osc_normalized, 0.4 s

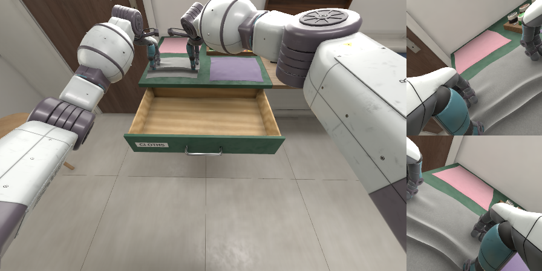R 1052 65 821, -1 0 -100, 100 -1 -1, 52, tips 22 21 153, 30 94 155, 6 94 154. L 1047 273 821, -1 0 -100, -100 1 1, 42, tips 21 -26 153, 30 -89 154, 6 -88 154. Base. Camera 252 1 1223, 62 1 -79, 2 -100 0

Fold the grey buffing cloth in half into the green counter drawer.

[0.002, -0.001, -0.017, 0.000, 0.000, 0.000, 0.12, 0.000, 0.000, 0.000, -0.007, 0.004, -0.007, 0.000, 0.000, 0.000, 0.000, 0.001, -0.010, 0.000, 0.000, 0.000, 0.24, 0.003, -0.011, 0.001, 0.000, -0.007, 0.002, 0.000, -0.009, 0.004, 0.000, 0.000, 0.000]
